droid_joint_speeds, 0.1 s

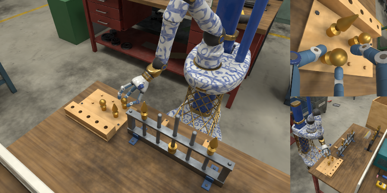R joints 25 37 -4 133 -1 -43 73, 519 -256 55, 69 -39 -61, -28 -92 27, 49, tips 0 -32 147, 28 16 147, -28 17 147. Torso joints 486. Base. Camera 1081 213 777, -61 -38 -69, -53 85 0

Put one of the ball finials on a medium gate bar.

[0.00, 0.00, 0.00, 0.00, 0.00, 0.00, 0.00, 0.67, 0.000, 0.015, 0.000, -0.006, -0.010, -0.006, 0.013, -0.006, -0.001, 0.000, 0.000, 0.000, 0.00]
